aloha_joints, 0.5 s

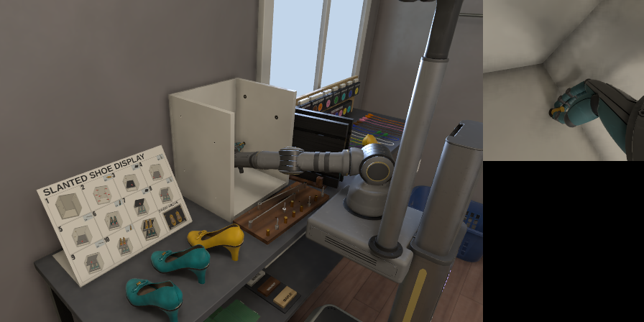R joints -28 95 -63 39 -29 46 8, 698 -103 127, 0 -100 4, 97 -1 -26, 6, tips 13 30 104, 21 47 105, 5 50 105. Torso joints 573. Base. Camera -232 986 773, 58 -68 -45, -76 -65 2
[-0.494, 1.655, -1.098, 0.679, -0.507, 0.806, 0.146, 0.07, 0.013, 0.030, 0.104, 0.021, 0.047, 0.105, 0.005, 0.050, 0.105, 0.573, 0.000, 0.000, 0.000]

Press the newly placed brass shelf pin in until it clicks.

[-0.557, 1.628, -1.090, 0.734, -0.504, 0.821, 0.145, 0.27, 0.013, 0.022, 0.104, 0.020, 0.057, 0.105, 0.005, 0.056, 0.105, 0.573, 0.000, 0.000, 0.000]
